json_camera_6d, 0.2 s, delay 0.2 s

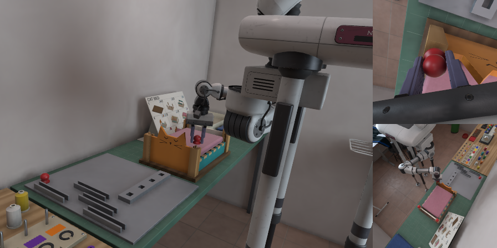R 46 69 1154, -10 96 27, -99 -10 -4, 32. Base. Camera 1318, 10 -96 -27
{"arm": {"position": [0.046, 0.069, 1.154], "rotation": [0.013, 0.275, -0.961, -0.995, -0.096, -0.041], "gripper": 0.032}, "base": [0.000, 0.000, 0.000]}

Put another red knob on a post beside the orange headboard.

{"arm": {"position": [0.044, 0.087, 1.159], "rotation": [0.013, 0.275, -0.961, -0.995, -0.096, -0.041], "gripper": 0.000}, "base": [0.000, 0.000, 0.000]}
